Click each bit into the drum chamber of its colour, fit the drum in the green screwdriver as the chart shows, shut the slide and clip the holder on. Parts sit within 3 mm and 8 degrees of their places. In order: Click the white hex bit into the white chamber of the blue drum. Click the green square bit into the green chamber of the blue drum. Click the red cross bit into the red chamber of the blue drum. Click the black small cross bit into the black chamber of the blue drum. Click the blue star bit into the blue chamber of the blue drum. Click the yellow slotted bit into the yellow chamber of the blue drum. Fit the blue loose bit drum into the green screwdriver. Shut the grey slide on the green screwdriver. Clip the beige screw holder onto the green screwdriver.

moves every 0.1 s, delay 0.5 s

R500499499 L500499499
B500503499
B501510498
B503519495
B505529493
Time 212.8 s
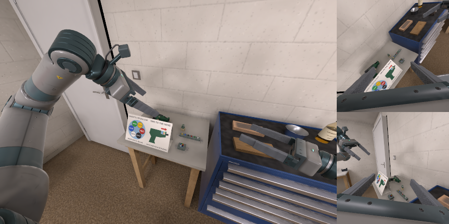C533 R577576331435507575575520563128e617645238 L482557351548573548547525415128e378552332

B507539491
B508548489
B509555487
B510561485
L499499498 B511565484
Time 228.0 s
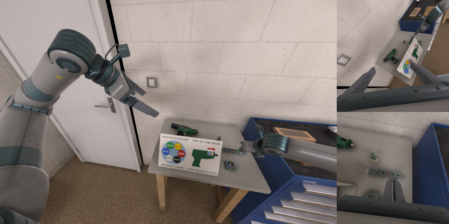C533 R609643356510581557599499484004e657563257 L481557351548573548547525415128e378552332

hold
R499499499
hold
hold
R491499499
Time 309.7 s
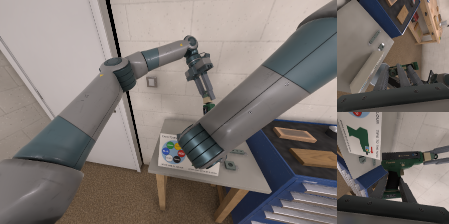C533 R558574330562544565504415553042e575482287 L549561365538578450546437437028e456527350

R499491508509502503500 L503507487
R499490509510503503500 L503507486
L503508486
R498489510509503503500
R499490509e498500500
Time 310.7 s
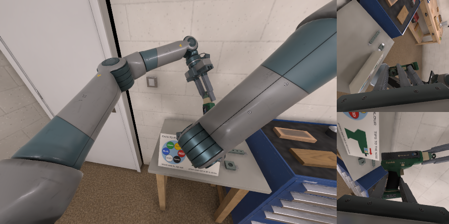C533 R558573331562544566507414551042e575483287 L549562364538578451546438437028e454528350

hold
R500499497500499499500
hold
hold
R499499498
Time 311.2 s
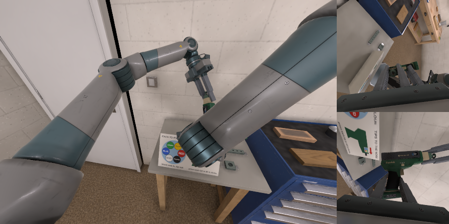C533 R558573331562544565506415552042e575482287 L549563364538577449546437438028e455528350

L500499499501500501522
hold
hold
R500497498 L500499498500500500500
L497492503
L492480512
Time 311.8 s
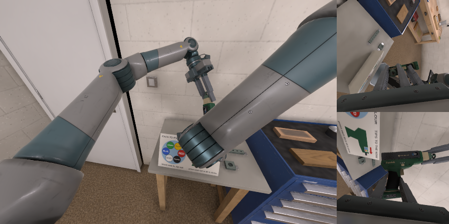C533 R558573331562544565505415552042e575482287 L549563364537578449546437437049e455528350

L488466520501499500500
L486454525501497500500
R499501503502502502500 L487447524503493499500
R497505512503506506500 L489442520505489498500
R494511523505510510500 L491445514506487498500
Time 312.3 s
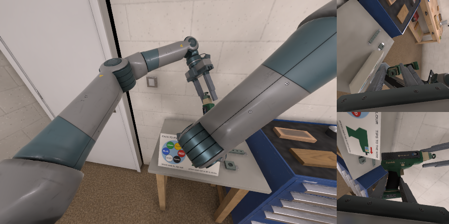C533 R558573331562544565505415553042e575482287 L548561366537578450546437437050e456527350

R492516532506513514500e504522519 L493453510506487498500
R491519537507515516500e504525522 L495467507504490498500
R490520539507516517500e504527522
R490520540508517518500e504528522
R490521540508517518500e503529521
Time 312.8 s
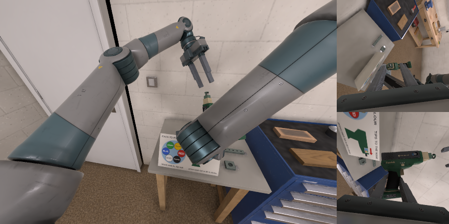C533 R557576336563546562514414550042e575485290 L543539376544579458552439440050e460517346

R490520540508516518500e503530521
R489520540508516518500e502530520
R489519540508516518500
R488520540508517518500 L500499497
R488520540508517518500
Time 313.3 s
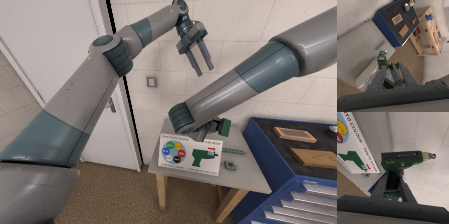C533 R553585352564557551545418536042e576495298 L543533377548580464555440442050e457512344

R487521540508517517500
R487522539508516517500
R485523536508516517500
R484526534508516518500
R482528531508517518500 L500499497
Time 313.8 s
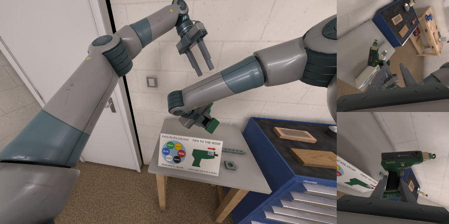C533 R550593367560568541568429518042e576507305 L543533377548580464555440442050e457512344

R479531529508517518500
R478533526508517518500
R476535524507516518500
R476535523507516518500
R475536522507516518500
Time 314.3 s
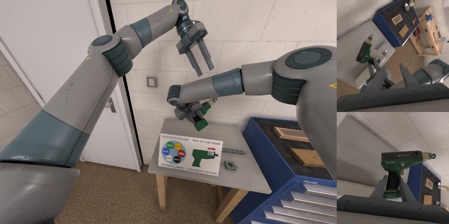C533 R544604382551579534585447494042e574521312 L543533377548580463555440442050e457512344

R475536523507517518500
R475537523507517518500
R475539523507517517500
R477545521507515516500
R480554517506512513500
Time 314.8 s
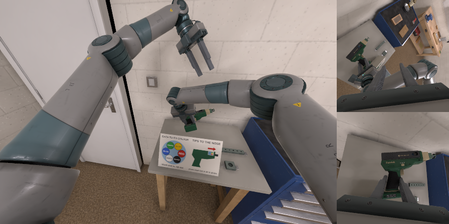C533 R534619392538588530591471470042e570536317 L542533377548580463555440442050e457512344

R485556512505509509500
R492552506503505505500
R496539502
R499526499
R500514498
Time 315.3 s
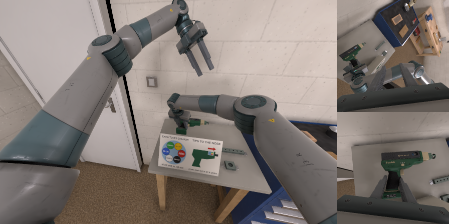C533 R525637401523593529586495448042e565553319 L542533377548580463555440442050e457512344

hold
hold
hold
hold
hold
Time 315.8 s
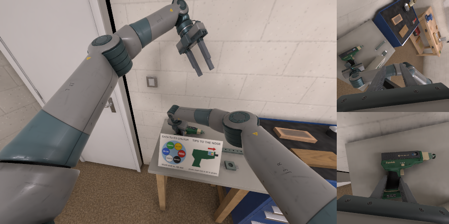C533 R523654403519593530583501445042e561565319 L542533377548580463555440442050e457512343

hold
L501499496
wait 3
R501498499500500500520
hold
hold
L501500498
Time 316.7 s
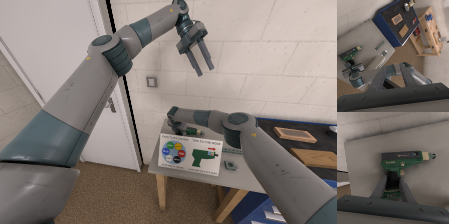C533 R523655403520593530583500445042e561565319 L543532377548580463555440442050e456512344

hold
hold
R500497498
R499485496e500490500
R498470493
R497455491
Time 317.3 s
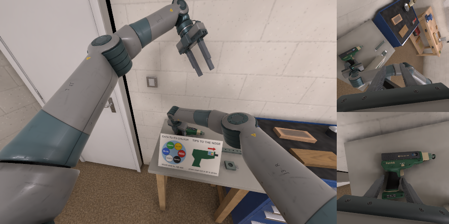C533 R523654404520593530583500445062e561565319 L543532377548580463555440442050e457512344

R496448489
R496451491
R496460492
R498475494
R499486497
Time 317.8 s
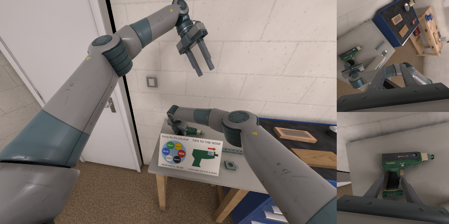C533 R522649403520593530583500445062e562559319 L543533377548580463555440442050e457512344

hold
hold
hold
hold
R501499498
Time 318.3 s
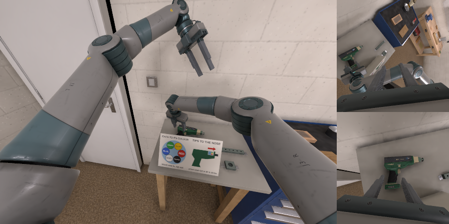C533 R521633400520593530583501445062e565549319 L543532377548580463555440442050e457512344

hold
R502499497
hold
hold
hold
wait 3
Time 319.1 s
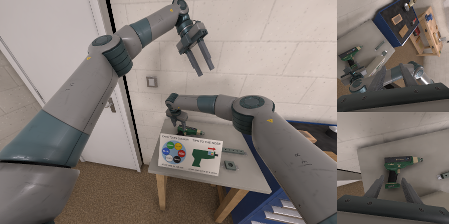C533 R521633400520593530583500445062e565549319 L543532377548580463555440442050e457512344

hold
hold
hold
hold
hold
